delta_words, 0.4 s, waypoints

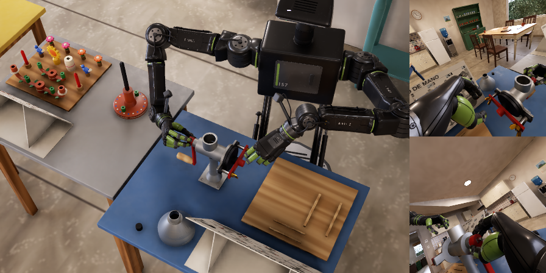R -103 1504 1128, 86 4 -51, -43 -50 -75, 22, tips 15 27 124, 24 63 125, 6 65 125, -10 43 56, -22 42 51. L 113 1401 989, -34 92 21, 73 12 67, 34, tips 15 -22 124, 24 -71 125, 6 -71 125, -10 -40 66, -21 -39 60. Base. Camera 2475, -3 80 60, 100 3 0

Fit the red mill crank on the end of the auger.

R right 2 near 1 tipaway 0 open 22t500487500i500516500m500516500r500499502l501498502 L right 1 open 1t500500500m500500500l500500500 B500500500
